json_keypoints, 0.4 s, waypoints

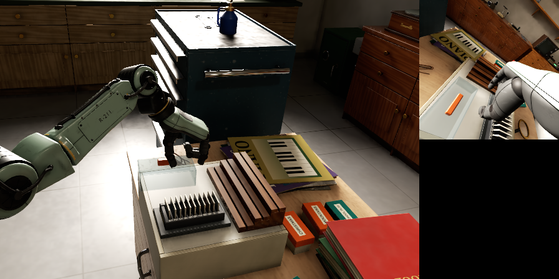R 527 389 227, 0 0 -100, 100 8 0, 34, tips 19 19 148, 20 93 150, 8 52 90, -13 49 79. Base. Camera 416 -411 771, 17 84 -51, 98 -16 7
{"arm": {"points": [527.0, 389.8, 346.6, 499.8, 387.3, 226.6, 554.1, 391.7, 226.5], "thumb": [19.4, 19.1, 148.4], "index": [19.7, 93.1, 149.9], "middle": [7.8, 52.3, 89.7], "ring": [-13.3, 48.6, 79.4]}, "base": [0.0, 0.0, 0.000]}

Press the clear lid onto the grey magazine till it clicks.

{"arm": {"points": [478.7, 446.3, 346.9, 448.7, 445.3, 226.9, 508.8, 446.9, 226.9], "thumb": [19.4, 15.1, 148.4], "index": [19.7, 97.0, 149.9], "middle": [7.4, 52.5, 89.6], "ring": [-13.3, 48.6, 79.5]}, "base": [-0.1, 0.0, 0.000]}
